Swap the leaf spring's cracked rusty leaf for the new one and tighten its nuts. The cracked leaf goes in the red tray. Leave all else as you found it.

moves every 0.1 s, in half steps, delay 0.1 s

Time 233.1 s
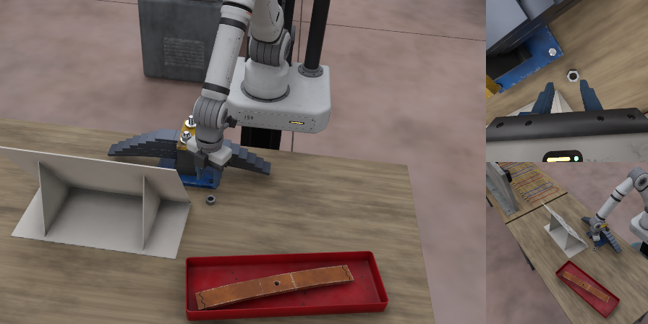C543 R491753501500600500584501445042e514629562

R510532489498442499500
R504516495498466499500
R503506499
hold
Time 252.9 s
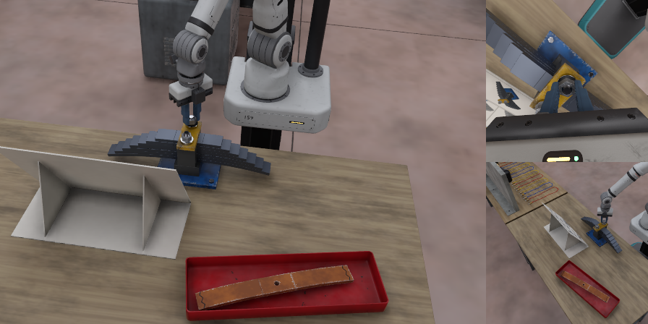C543 R477733541500600500585500553024e520615596

R500500500501620503500
R500500500501622503500
R500500500501622503500
R500500500501620503500
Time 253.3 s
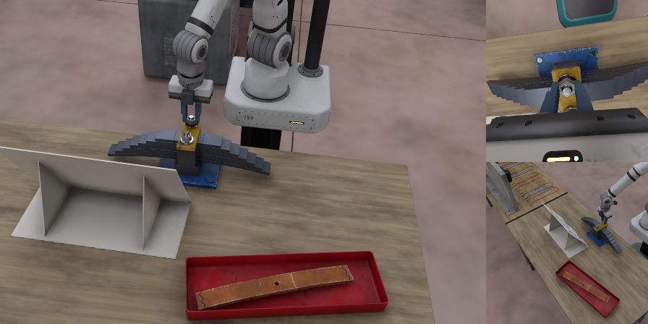C543 R477733541500600500596500473024e520615596

R500500500501620503500
R500500500501620503500
R500500500502620501500
R500500500502620501500
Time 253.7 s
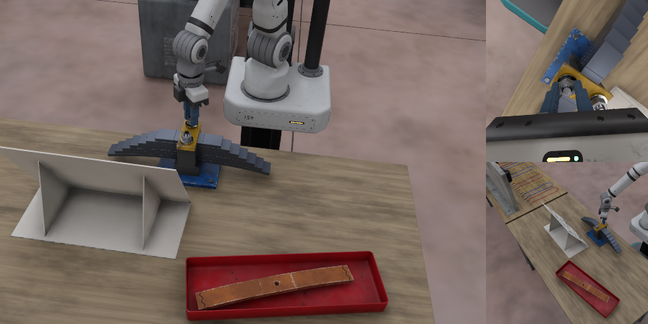C543 R477733541500600500545500410024e520615596

R500500500502622501500
R500500500502622501500
R500500500502620501500
R500500500502620501500
